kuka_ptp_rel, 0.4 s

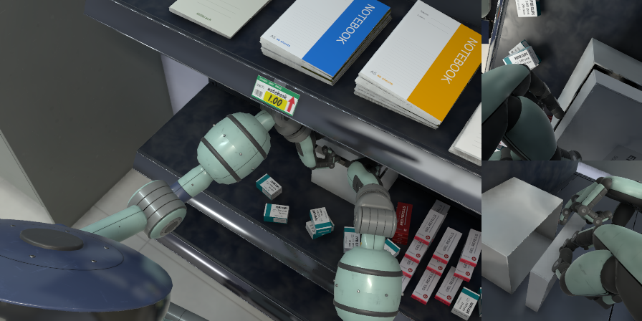R joints 27 16 -11 103 -152 56 89, 689 -208 215, 90 -29 -31, 25 95 -17, 0, tips 33 78 95, 29 110 122, 6 40 64, -10 38 59. L joints 59 -12 -23 52 33 -82 174, 719 -95 190, 66 -65 -38, 45 -7 89, 28, tips 15 -17 124, 15 -77 125, 6 -44 74, -10 -41 66. Torso joints 55. Camera -107 -348 1250, 52 33 -79, 47 -88 -6

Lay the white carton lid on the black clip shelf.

L: PTP_REL {A1 0.05, A2 0.03, A3 0.06, A4 -0.10, A5 0.02, A6 0.01, A7 -0.08}
L: GRIP(20.9)
L: SET_thumb({thumb_x 0.1, thumb_y -4.8, thumb_z 0.4})
L: SET_index({index_x -0.1, index_y 4.8, index_z 0.0})
